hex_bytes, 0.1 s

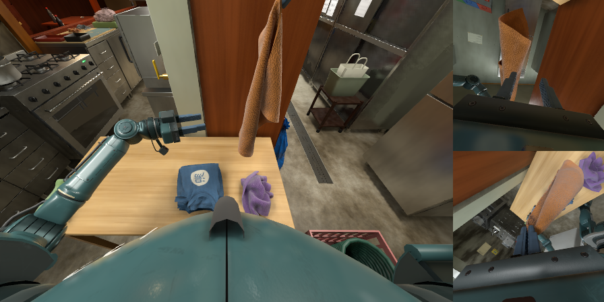R 114 24 429, -59 79 14, 59 55 -60, 2. L -90 315 405, 94 8 34, -34 1 94, 48. Base. Head 0 49. Camera 1428, 0 75 66, 100 0 0

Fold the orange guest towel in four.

800800800800800800FFF8008008008008008008FA800811800800800
